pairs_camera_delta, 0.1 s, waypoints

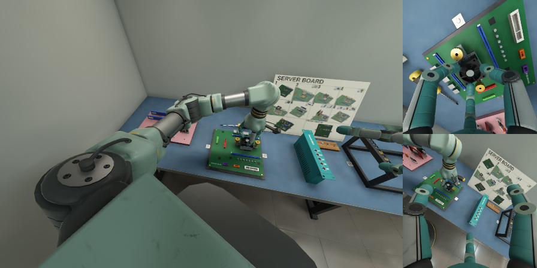R 367 -1 272, -6 -20 98, 99 8 7, 142, tips 0 -82 147, 71 41 147, -71 41 147. L 226 22 643, 1 67 74, -21 72 -66, 43, tips 0 30 149, 26 -14 148, -26 -13 147. Base. Head 38 48. Camera 575, 0 -67 -75

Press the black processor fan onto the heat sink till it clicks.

R: position x=-1 y=+0 z=+0 rotation rx=+0.0 ry=+0.1 rz=-0.1 | L: position x=-2 y=+0 z=+0 rotation rx=+0.6 ry=+0.0 rz=-0.1 grip=-1 thumb thumb_x=+0 thumb_y=-4 thumb_z=-2 index index_x=-3 index_y=+0 index_z=+0 middle middle_x=-3 middle_y=-3 middle_z=+1 | base forward=+0 left=+0 turn_left=+0.0 | head pan=-0.8 tilt=+0.0
